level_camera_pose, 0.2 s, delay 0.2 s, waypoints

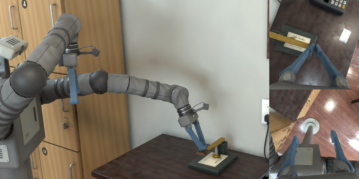R -243 365 1368, 0 100 0, 10 0 -99, 124. L 248 682 1557, 38 90 -21, -50 0 -87, 0. Camera 796, -2 25 97, 100 7 0
R439591592500600500510500401124 L562670639538590479450500413000

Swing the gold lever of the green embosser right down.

L562676639538590479451501413000
